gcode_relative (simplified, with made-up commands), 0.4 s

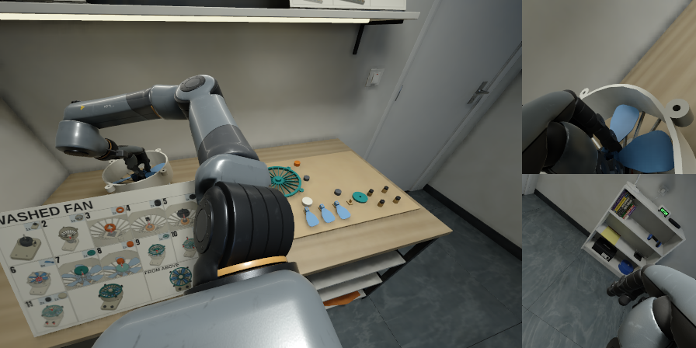R 435 -267 267, -1 0 -100, 100 1 -1, 96, tips 17 -13 122, 29 106 123, 6 107 125, -18 107 121. L -229 674 151, 1 4 -100, -30 -95 -4, 0, tips 17 -34 124, 24 -57 126, 6 -45 65, -13 -42 58. Base. Head 76 40. Camera 71 83 552, 19 75 -64, 97 -24 0

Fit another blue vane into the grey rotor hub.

T2 G91 G1 X-0.8 Y0.6 Z-3.5 A0.0 B-0.1 C-0.5 S0.0
